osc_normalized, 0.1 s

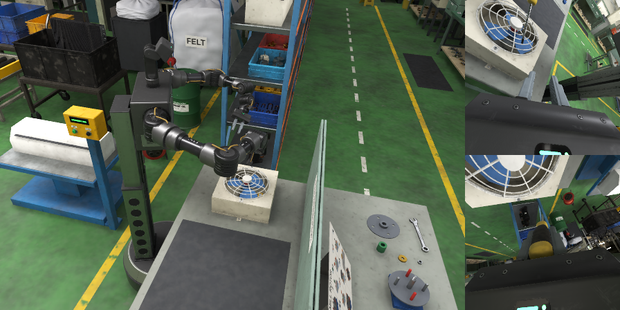R 526 -136 301, -9 71 -69, -99 3 16, 29. L 493 101 280, -39 -75 -54, -89 15 43, 30. Base. Camera 227 -1582 1363, 12 79 -60, 99 -12 4

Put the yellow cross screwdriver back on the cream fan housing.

[0.014, 0.051, -0.008, 0.034, 0.237, -0.193, 1.00, 0.000, 0.000, 0.000, 0.000, 0.000, 0.000, 0.46, 0.000, 0.000, 0.000]
